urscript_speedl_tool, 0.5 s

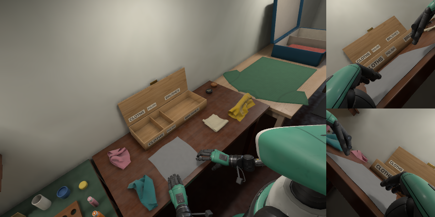R 110 879 504, -57 78 25, -72 -63 30, 96, tips 15 -9 124, 21 103 125, 4 103 125, -13 104 122, -28 103 103. L -48 881 383, -11 78 61, 16 62 -77, 96, tips 15 11 123, 21 -100 126, 4 -105 125, -13 -106 122, -28 -103 103. Base. Camera 1692, -10 65 75, 99 15 0

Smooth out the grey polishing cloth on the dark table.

speedl(in_tool([-0.001, -0.017, 0.041, -0.05, 0.00, 0.00]), a=5) # right
rq_move(1) # right
set_thumb([0.000, 0.000, 0.000]) # right
set_index([0.000, 0.000, 0.000]) # right
set_middle([0.000, 0.000, 0.000]) # right
set_ring([0.000, 0.000, 0.000]) # right
set_little([0.000, 0.000, 0.000]) # right
speedl(in_tool([-0.008, 0.020, 0.039, 0.04, 0.00, 0.00]), a=5) # left
rq_move(0) # left
set_thumb([0.000, 0.000, 0.000]) # left
set_index([0.000, 0.000, 0.000]) # left
set_middle([0.000, 0.000, 0.000]) # left
set_ring([0.000, 0.000, 0.000]) # left
set_little([0.000, 0.000, 0.000]) # left
set_base([0.000, 0.000, 0.000])
